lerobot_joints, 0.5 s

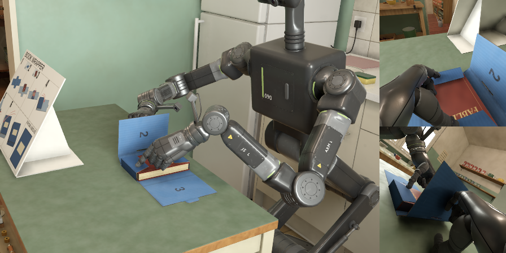R joints 45 55 -44 111 90 -21 -28, 538 -125 34, 41 51 -76, 47 59 65, 34, tips 15 13 109, 16 81 110, 7 44 74, -10 40 66, -22 39 60. L joints 50 16 -31 106 37 -79 54, 562 13 39, -2 -58 -82, -100 3 0, 69, tips 16 9 124, 15 -108 123, 6 -44 74, -10 -40 66, -22 -39 60. Torso joints 176. Base. Camera 1144 1033 589, -52 -78 -35, -84 54 5
{"right_j1.pos": 44.6, "right_j2.pos": 55.1, "right_j3.pos": -44.3, "right_j4.pos": 110.8, "right_j5.pos": 89.8, "right_j6.pos": -20.6, "right_j7.pos": -28.0, "right_grip.pos": 36, "right_thumb_x.pos": 15.4, "right_thumb_y.pos": 13.0, "right_thumb_z.pos": 109.1, "right_index_x.pos": 15.5, "right_index_y.pos": 80.6, "right_index_z.pos": 110.3, "right_middle_x.pos": 6.5, "right_middle_y.pos": 43.9, "right_middle_z.pos": 73.8, "right_ring_x.pos": -9.9, "right_ring_y.pos": 40.5, "right_ring_z.pos": 65.6, "right_little_x.pos": -21.6, "right_little_y.pos": 39.4, "right_little_z.pos": 59.5, "left_j1.pos": 49.8, "left_j2.pos": 16.3, "left_j3.pos": -30.9, "left_j4.pos": 105.7, "left_j5.pos": 36.9, "left_j6.pos": -79.3, "left_j7.pos": 53.8, "left_grip.pos": 72, "left_thumb_x.pos": 15.5, "left_thumb_y.pos": 8.6, "left_thumb_z.pos": 123.5, "left_index_x.pos": 15.4, "left_index_y.pos": -107.7, "left_index_z.pos": 122.9, "left_middle_x.pos": 6.4, "left_middle_y.pos": -43.9, "left_middle_z.pos": 74.3, "left_ring_x.pos": -9.7, "left_ring_y.pos": -40.1, "left_ring_z.pos": 66.1, "left_little_x.pos": -21.5, "left_little_y.pos": -39.1, "left_little_z.pos": 59.7, "t1.pos": 176.3, "forward.pos": 0.0, "left.pos": 0.0, "turn_left.pos": 0.0}

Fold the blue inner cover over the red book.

{"right_j1.pos": 47.0, "right_j2.pos": 46.9, "right_j3.pos": -45.4, "right_j4.pos": 112.9, "right_j5.pos": 60.7, "right_j6.pos": -29.1, "right_j7.pos": -1.8, "right_grip.pos": 36, "right_thumb_x.pos": 15.4, "right_thumb_y.pos": 12.9, "right_thumb_z.pos": 109.1, "right_index_x.pos": 15.5, "right_index_y.pos": 80.3, "right_index_z.pos": 109.9, "right_middle_x.pos": 6.5, "right_middle_y.pos": 43.9, "right_middle_z.pos": 74.0, "right_ring_x.pos": -9.9, "right_ring_y.pos": 40.5, "right_ring_z.pos": 65.5, "right_little_x.pos": -21.3, "right_little_y.pos": 39.2, "right_little_z.pos": 59.1, "left_j1.pos": 49.4, "left_j2.pos": 16.3, "left_j3.pos": -31.1, "left_j4.pos": 105.8, "left_j5.pos": 36.5, "left_j6.pos": -78.8, "left_j7.pos": 53.7, "left_grip.pos": 71, "left_thumb_x.pos": 13.4, "left_thumb_y.pos": 7.5, "left_thumb_z.pos": 123.1, "left_index_x.pos": 15.0, "left_index_y.pos": -111.3, "left_index_z.pos": 121.0, "left_middle_x.pos": 6.4, "left_middle_y.pos": -43.9, "left_middle_z.pos": 74.4, "left_ring_x.pos": -9.7, "left_ring_y.pos": -40.1, "left_ring_z.pos": 66.2, "left_little_x.pos": -21.4, "left_little_y.pos": -39.1, "left_little_z.pos": 59.8, "t1.pos": 176.1, "forward.pos": 0.0, "left.pos": 0.0, "turn_left.pos": 0.0}
